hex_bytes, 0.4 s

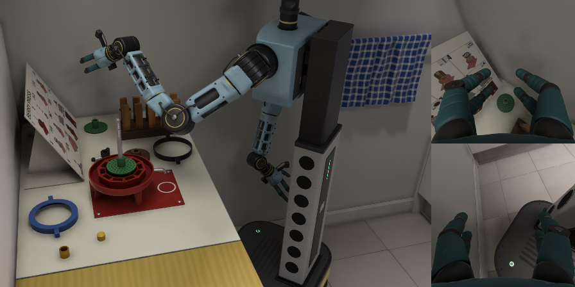R 358 1368 1884, 68 72 16, 10 13 -99, 112, tips 19 -66 131, 19 66 131, -19 66 131, -19 -66 131. L -420 756 1761, -67 52 53, 62 1 78, 40, tips 19 28 131, 19 -28 131, -19 -27 131, -19 27 131. Base. Camera 1857, 2 52 85, 100 -3 0

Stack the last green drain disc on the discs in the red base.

8008008008008008000008008008008008008008008008008008008004C984FAE6659790915A50800800800800800800800800800800800800800800800
